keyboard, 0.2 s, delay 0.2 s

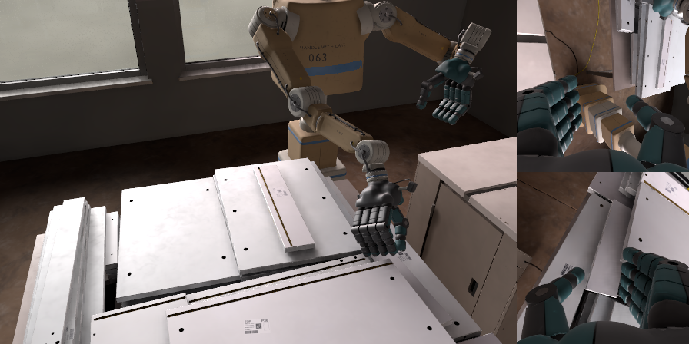R 354 811 889, 13 74 -66, -79 -33 -52, 69, tips 0 -49 180, 43 46 183, 14 46 183, -14 46 183, -43 46 183. L 610 622 1377, -43 86 -27, -86 -48 -18, 90, tips 0 59 180, 43 -56 184, 14 -56 184, -14 -56 184, -43 -56 184. Camera 1683, -1 54 84, 100 1 0

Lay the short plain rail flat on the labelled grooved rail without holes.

R> d3 f1
